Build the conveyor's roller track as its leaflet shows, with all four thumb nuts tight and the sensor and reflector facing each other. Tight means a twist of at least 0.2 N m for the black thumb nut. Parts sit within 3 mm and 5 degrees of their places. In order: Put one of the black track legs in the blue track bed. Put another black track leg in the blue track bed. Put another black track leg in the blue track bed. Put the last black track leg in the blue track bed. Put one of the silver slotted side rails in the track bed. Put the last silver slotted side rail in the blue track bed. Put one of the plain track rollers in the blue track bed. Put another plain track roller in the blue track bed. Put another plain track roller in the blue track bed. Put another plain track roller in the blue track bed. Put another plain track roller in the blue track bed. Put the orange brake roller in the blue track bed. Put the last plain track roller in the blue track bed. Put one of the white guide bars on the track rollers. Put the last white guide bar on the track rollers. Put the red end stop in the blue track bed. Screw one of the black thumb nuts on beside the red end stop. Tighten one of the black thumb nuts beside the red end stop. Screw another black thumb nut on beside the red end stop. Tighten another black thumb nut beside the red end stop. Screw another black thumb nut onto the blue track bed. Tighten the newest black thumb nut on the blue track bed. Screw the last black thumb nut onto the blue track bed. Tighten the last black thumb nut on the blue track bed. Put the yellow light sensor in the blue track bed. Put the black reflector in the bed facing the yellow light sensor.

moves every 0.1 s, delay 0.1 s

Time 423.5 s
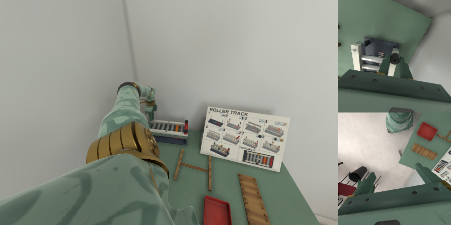C532 R588526216500600500468500595110e574494149 L466626429500600501529499596025e459545361 E572532

L499501501500557500500
L500501501501557500500
L500501502501556500500
L500501502500556500500
L500501502501556500500
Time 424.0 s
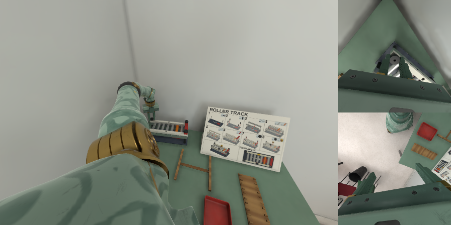C532 R588526216500600500468500595110e574494149 L466626429500600500597500524025e459545361 E572532

L500501502501552500500
L501501502500533500500
L501501502500513500500
hold
hold
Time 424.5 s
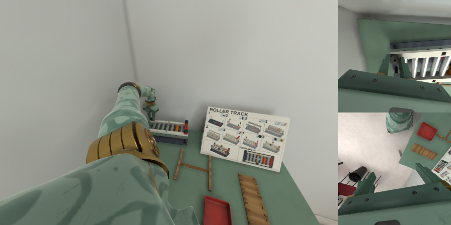C532 R588526216500600500468500595110e574494149 L466626429499600500589501455025e459546362 E572532

L501501502501500499510
L501501502501500499508
hold
hold
L500498499500496500500
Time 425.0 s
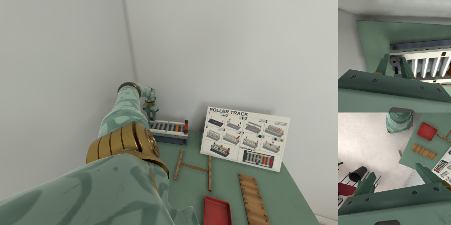C532 R588526216500600499468501595110e574494149 L466626429500600501589500454033e459546361 E572532

L500499499500478500500
L500500500500458500500
L500500500500449500500
L500499500500448500500
L499499500500447500500
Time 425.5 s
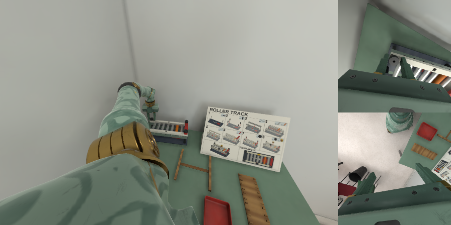C532 R588526216500600500468501595110e574494149 L466626429500600501600500503033e459545361 E572532

L499499500500447500500
L500500500500447500500
L500500499500447500500
L500500499500447500500
L500499500500447500500
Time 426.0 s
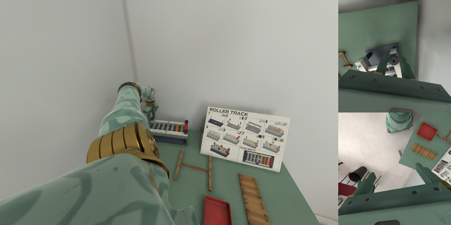C532 R588526216500600500468501595110e574494149 L466626429500600501553499585033e459545361 E572532

L499499500500447500500
L499500499500448500500
L500500499500448500500
L500499500500447500500
L500499500500447499500
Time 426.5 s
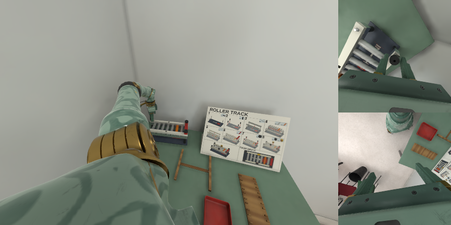C532 R588526216500600500468500595110e574494149 L466626429500600501459499591033e459545361 E572532

L500499499500451499500
L500499499500469500500
L500500500500488500500
L499500500
hold
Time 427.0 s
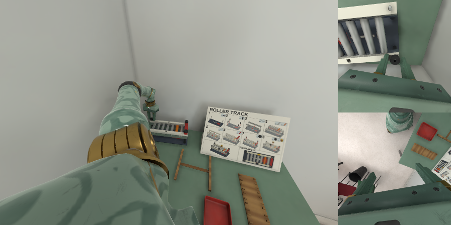C532 R588526216500600500468500595110e574494149 L466626429500600501411499545033e459545361 E572532

hold
L500500499500501500467
hold
hold
hold
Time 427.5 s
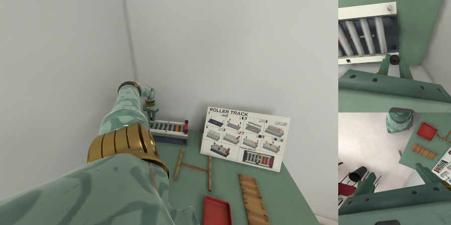C532 R588526216500600500468500595110e574494149 L466626429500600501411499546025e459545361 E572532

L500499500500503500500
L500499500500521500500
L500499500500542500500
L500499500500551500500
L500499500500552500500
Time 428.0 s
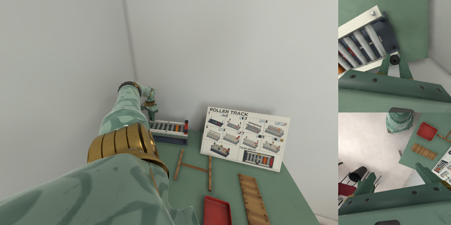C532 R588526216500600500468500595110e574494149 L466626429500600501437499578025e459545361 E572532

L500499500500553500500
L500499500500553500500
L500499500500553500500
L500499501500553500500
L500499501500553500500
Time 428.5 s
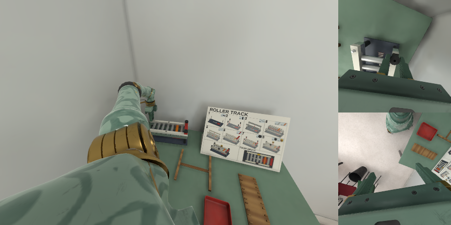C532 R588526216500600500468500595110e574494149 L466626429500600500529499596025e459545361 E572532

L500499501501553500500
L500499501501553500500
L500499501501553500500
L500499501501553500500
L500499501501553500500
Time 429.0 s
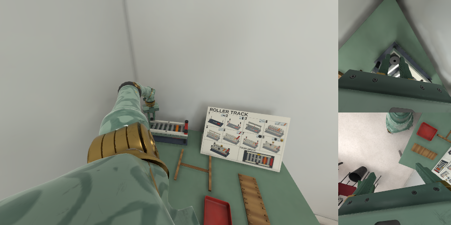C532 R588526216500600500468500595110e574494149 L466626428500600500596500529025e459545361 E572532

L501499502500553500500
L501499502500549500500
L501499502501531499500
hold
hold
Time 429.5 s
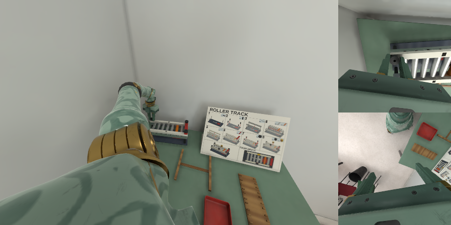C532 R588526216500600500468500595110e574494149 L466626429500600500589500454025e460545362 E572532

hold
L501499501500500500510
L501499501500500500508
hold
hold
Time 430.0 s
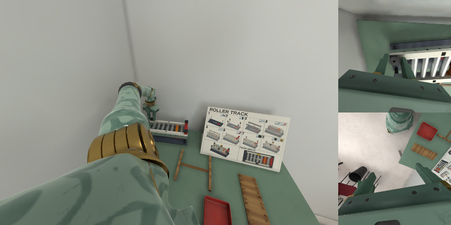C532 R588526216500600500468501595110e574494149 L466626429499600500589501454033e459545361 E572532

L500499500501488500500
L500500500501467500500
L500500500500452500500
L500499500500448499500
L499499500500447500500
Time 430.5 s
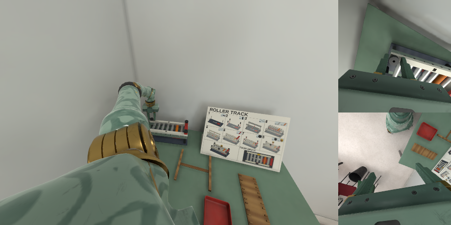C532 R588526216500600500468500595110e574494149 L466626429500600501600500503033e460545361 E572532

L499499499500447500500
L500500499500447500500
L500500500500447500500
L500500500500447500500
L500499500500448500500
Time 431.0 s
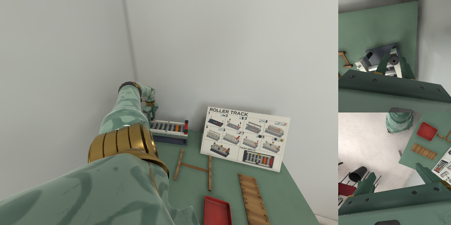C532 R588526216500600500468500595110e574494149 L466626429500600501553499585033e460545361 E572532

L499499499500448500500
L499500499500447500500
L500499499500447500500
L500499500500447500500
L500499500500447500500
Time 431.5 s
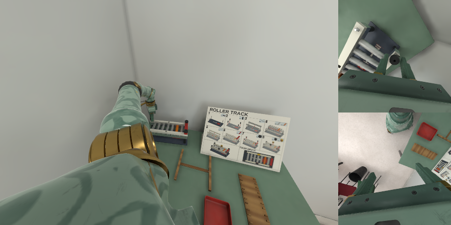C532 R588526216500600500468500595110e574494149 L466626429499600501459499591033e460545361 E572532

L500500499500447499500
L500500499500459499500
L499500500500480500500
hold
hold
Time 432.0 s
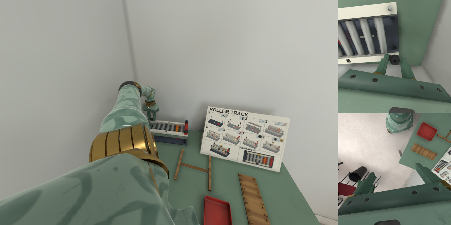C532 R588526216500600500468500595110e574494149 L466626429500600501411500546033e460545361 E572532

hold
L500499499500500500467
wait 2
L500499500
L500499500500512500500
L500499500500533500500
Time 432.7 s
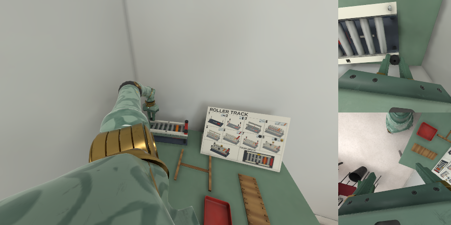C532 R588526216500600500468501595110e574494149 L466626429500600501411499546025e460545361 E572532

L500499500500547500500
L500499500500552500500
L500499500500553500500
L500499500500553500500
L500499500500553500500
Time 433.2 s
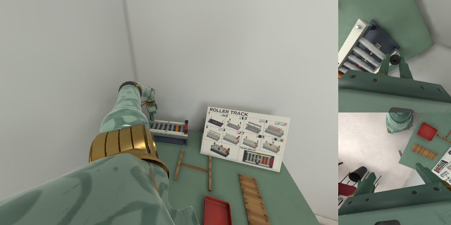C532 R588526216500600500468500595110e574494149 L466626429500600501471499596025e460545362 E572532

L500499500500553500500
L500499501500553500500
L500499501500553500500
L500499501500553500500
L500499501500553500500
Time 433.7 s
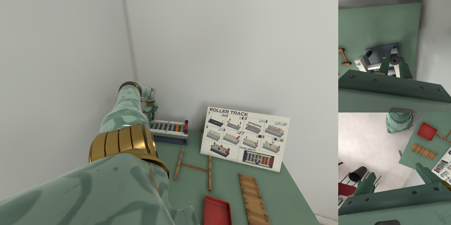C532 R588526216500600500468500595110e574494149 L466626429500600500564500577025e460545362 E572532

L500499501501553500500
L500499501501552500500
L500499501500552500500
L501499501500553500500
L501499501500541500500
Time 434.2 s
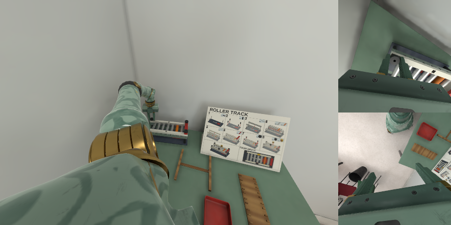C532 R588526216500600500468500595110e574494149 L466626429500600500600501490025e460545362 E572532

L501499501501520499500
L501498501501506499500
hold
hold
L501498501500499500510
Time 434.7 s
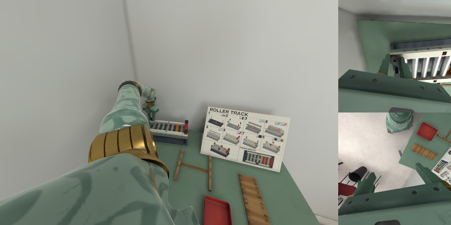C532 R588526216500600500468501595110e574494149 L466626428500600501589501453025e460544361 E572532

L501498501500499500508
hold
L500500500
L500500500500488500500
L500500500500467500500
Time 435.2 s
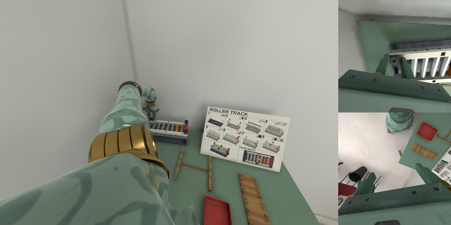C532 R588526216500600500468500595110e574494149 L466626429500600501589501454033e460545361 E572532

L499500500500452500500
L499500500500448500500
L500499499500448500500
L500499499500447500500
L500499500500447500500
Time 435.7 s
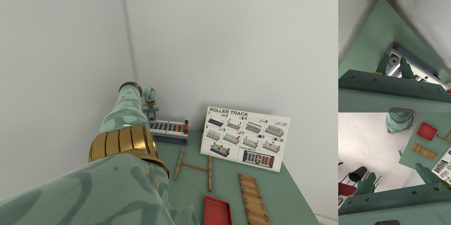C532 R588526216500600500468500595110e574494149 L466626429500600500595500532033e460545361 E572532

L500500500500447500500
L500500500500447500500
L499499500500447500500
L499499499500447500500
L500499499500447500500
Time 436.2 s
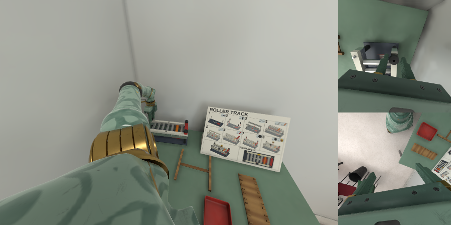C532 R588526216500600500468500595110e574494149 L466626429500600501526499597033e460545362 E572532

L500500499500447500500
L500500500500448500500
L500500500500448500500
Re500500500 L500500499500447500500e498502499
L499499499500459500500
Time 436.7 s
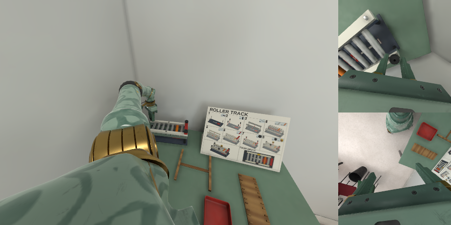C532 R588526216500600500468501595110e574494149 L466626429500600501434499575033e460544362 E572532

L500499500500480500500
hold
hold
L500500499500500500500
hold
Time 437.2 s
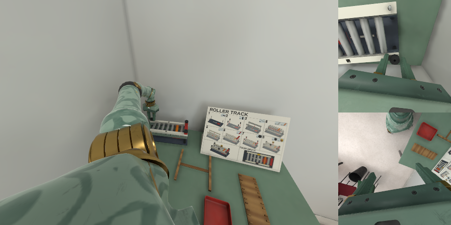C532 R588526216500600500468500595110e574494149 L466626429499600501411499546033e460545361 E572532

hold
L500499500500500500467
hold
hold
hold
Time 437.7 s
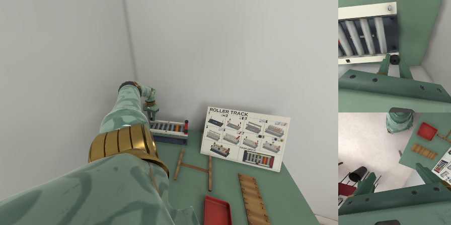C532 R588526216500600500468501595110e574494149 L466626429499600501411499546025e460545361 E572532

L500499500500512499500
L500499500500533499500
L500499500500547500500
L500499500500552500500
L500499500500553500500
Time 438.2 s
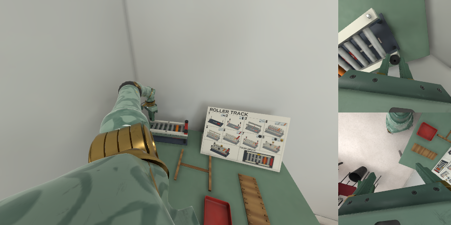C532 R588526216500600500468500595110e574494149 L466626429500600501444499583025e460545361 E572532

L500499500500553500500
L500499500500553500500
L500499500500553500500
L500499501500553500500
L500499501500553500500
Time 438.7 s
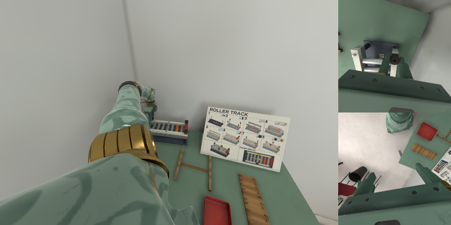C532 R588526216500600500468500595110e574494149 L466626429500600501538499592025e460545361 E572532

L500499501500553500500
L500499501500553500500
L500499501500553500500
L500499501501553500500
L500499501501552500500
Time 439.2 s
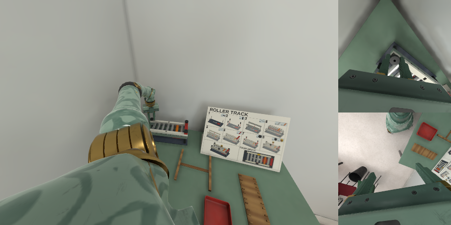C532 R588526216500600500468500595110e574494149 L466626429500600500598500519025e460545361 E572532

L501499501501553500500
L501499501500541500500
L501499501500520500500
hold
hold
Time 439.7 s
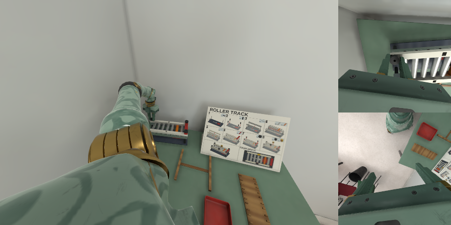C532 R588526216500600500468500595110e574494149 L466626429499600500589501454025e460545361 E572532

L501499501501500499510
L501499501501500499508
hold
hold
L499499500500496500500
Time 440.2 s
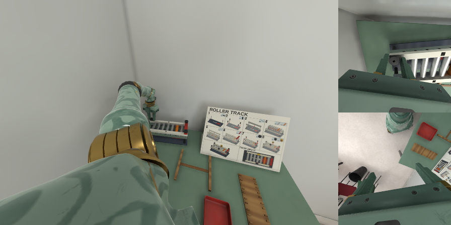C532 R588526216500600500468500595110e574494149 L466626429500600501589500454033e460545361 E572532

L499499500500478500500
L500500500500458500500
L500500500500449500500
L500500500500448500500
L500499499500447500500
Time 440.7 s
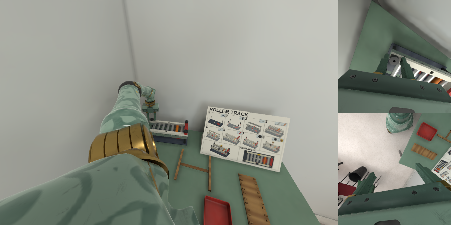C532 R588526216500600500468500595110e574494149 L466626429500600501599500513033e460545361 E572532

L500499499500447500500
L499499500500447500500
L500500500500447500500
L500500500500447500500
L500500499500448500500
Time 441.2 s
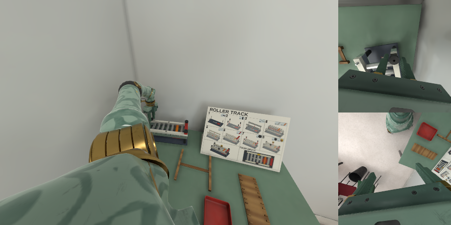C532 R588526216500600500468500595110e574494149 L466626429500600501544499590033e460544361 E572532

L500499499500447500500
L499499500500447499500
L499500500500447499500
L500500499500447500500
L500500499499447500500
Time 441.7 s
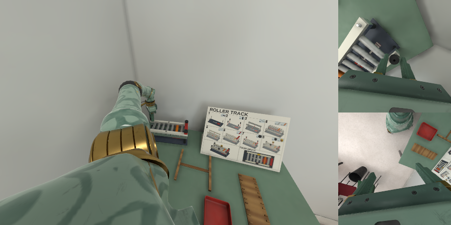C532 R588526216500600500468500595110e574494149 L466626429500600501450499586033e460544361 E572532

L500499500500451500500
L500500500500469500500
hold
hold
hold
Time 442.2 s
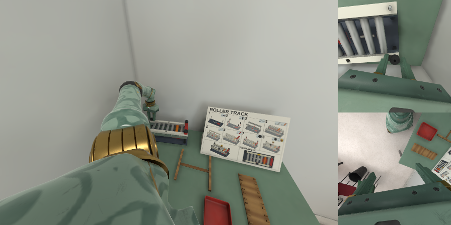C532 R588526216500600500468500595110e574494149 L466626429500600501411499546033e460545362 E572532

L500499500500500500467
hold
hold
hold
L500499499500512500500
L500499499500533500500
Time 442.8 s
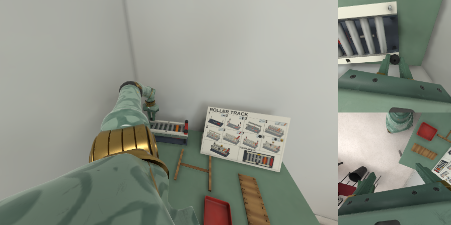C532 R588526216500600500468500595110e574494149 L466626429500600501412499547025e461545362 E572532

L500499499500548500500
L500499499500552500500
L500499500500552500500
L499499500500553500500
L499499500500553500500
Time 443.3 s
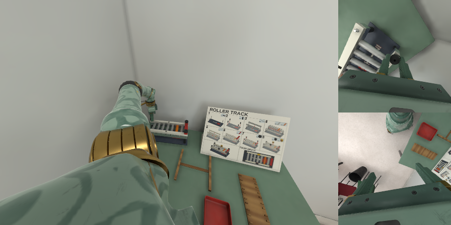C532 R588526216500600500468500595110e574494149 L466626429500600501480499598025e460544362 E572532

L499499500500553500500
L499499501500553500500
L499499501500553500500
L500499501500553500500
L500499501501553500500
